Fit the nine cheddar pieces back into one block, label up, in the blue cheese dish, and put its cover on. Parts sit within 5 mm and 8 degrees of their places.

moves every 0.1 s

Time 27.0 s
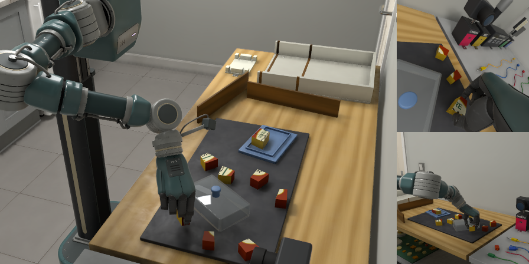C532 R493679448501600500528500404016t515524624i515566625m507543571r490540563l479539557e407604464

R507473523500514500500m500500497r500500497
R511474534500520500500i502489497m500500497r500500497l500500498
R515477545500527501500m500500497r500500497l500500498
R518481552500532501500
R520487555500535501500m500500497r500501498l500501498
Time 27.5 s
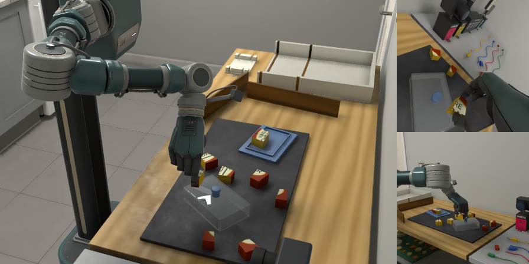C532 R501666470501600500482500402016t515524624i516566625m507543566r490540559l479540553e427598463

R522492556500537501500e573490512
R523497557500537501500e576484522
R525498556500537500500m500501498r499501499l500501499e571478529
R527499554500537500500e565477535
R529499553500537500500e558487537
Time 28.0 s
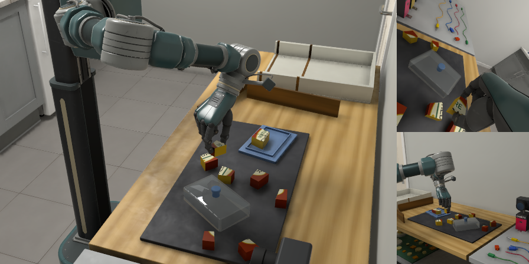C532 R514664498500600499425500434016t515524624i516566625m507544563r490541557l478541552e465589475

R532500552500537500500m500501499r500501499l500501499e550502535
R534500551501537500500e544511534
R537500549501537499500e539513534
R538501548501536499500r500502499e535513535
R539502547500536499500e532516536
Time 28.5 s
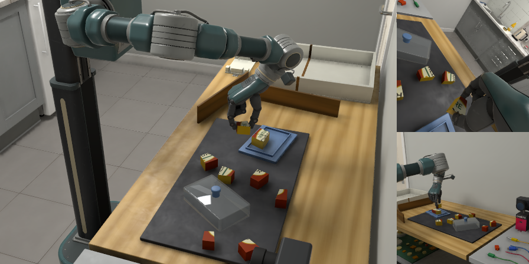C532 R533664524500600500400500494017t515524624i516566625m507545563r490543556l478542551e487592494

R540504545500535499500e528518536
R536507539501532499500
R531510533501527499500
R524513526500521499500
R518514520500515499500
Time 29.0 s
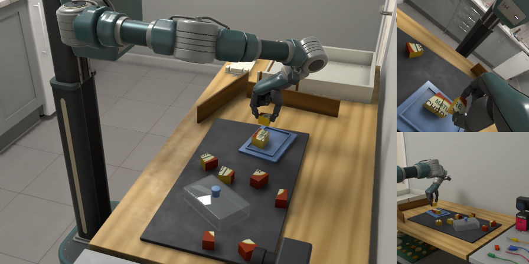C532 R549669542500600500409500541017t515524624i516566625m507545563r490543556l478542551e499601510

R510512512500509499500
R504509505500505499500
R501505502
hold
hold
hold
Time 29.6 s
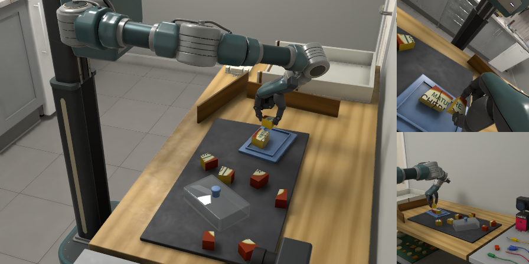C532 R551672544500600500412500547017t515524624i516566625m507545563r490543556l478542551e500605513

R499504501
R499509501500501500500
R498513501
R498512500
R498510500
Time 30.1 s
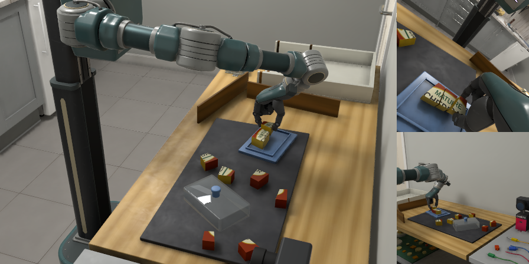C532 R551677543500600500412500548017t515524624i516566625m507545563r490543556l478542551e500607513

R499508501
R498505502
R498503502t502512497
R498502501
hold
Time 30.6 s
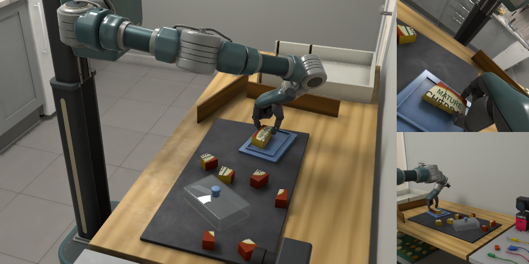C532 R551680543500600500412500548017t516524624i516567625m507545563r490543556l478542551e500609514

hold
hold
R499500501t500506499i500494499
Rt499500500i500499500
Rt500499500i500501500
Rt500498500i500501500
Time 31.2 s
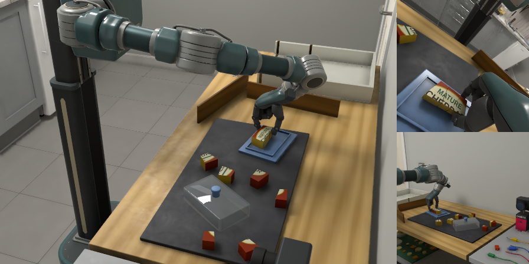C532 R551680543500600500412500548019t516523624i515568625m507545563r490543556l478542551e500609514

Rt500498500i500502500
R499499502t500498500i500503500
R499494502t500493500i500509500m500499504r500498504l501498502
R499488501m500498507l500499503
R498479499t499495500m499499508r500498507l501498506
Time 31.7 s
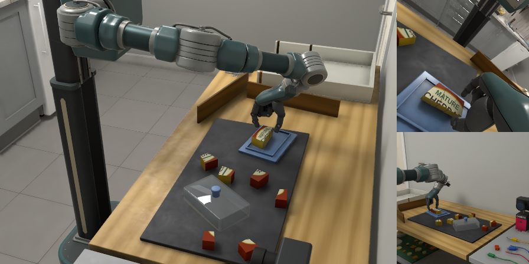C532 R551678543500600500412500548028t516517624i515576626m507544566r490542559l478541553e500608513

R496473495500497501500m499500506r500500504l500499504
R492473483500490501500i500501500m500500505r500500504
R486478469500483500500m500500503r500500502l500500502
R480486455500477500500m500500502r500500502
R476495446499472500500r500500502
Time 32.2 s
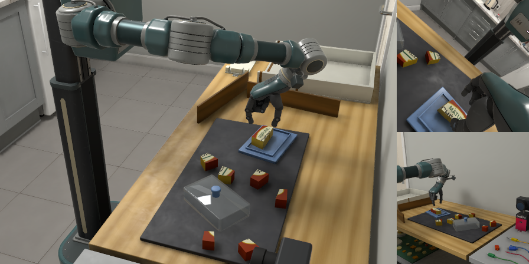C532 R544666528500600501402500522031t515515624i515578626m506543574r490541564l478540558e496600505

R475499443499470500500l500500501e483487474
R476500443500470500500r500499501
R476499444500470501500r500499501
R475500443499470501500l501500501
R475499443499470500500
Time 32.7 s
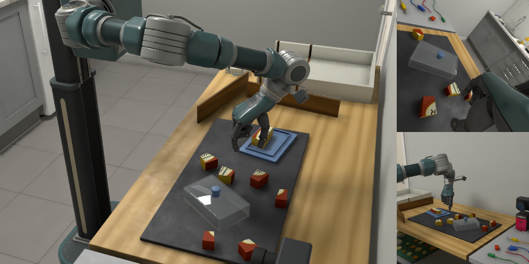C532 R532667496500600500405500467031t515515624i515578626m506544574r490540566l479540559e483593489

R475500443500470500500l501499501
R476499444500470500500
R476500444499470500500e461490475
R476500444499470500500
R476500444499470500500
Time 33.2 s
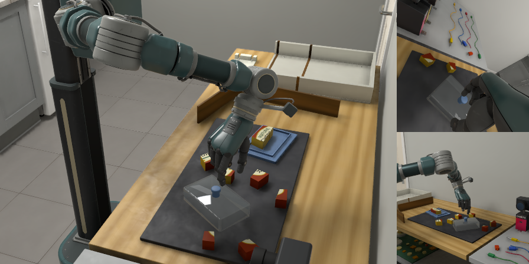C532 R519667466500600501437501423031t515515624i515578626m506544574r490540566l479539560e462588474

R476503444500470500500e447508476
R477506446500470500500e446520478
R479510451499474500500e449522483
R482512459499478499500e458520489
R486514469499483499500e471515494
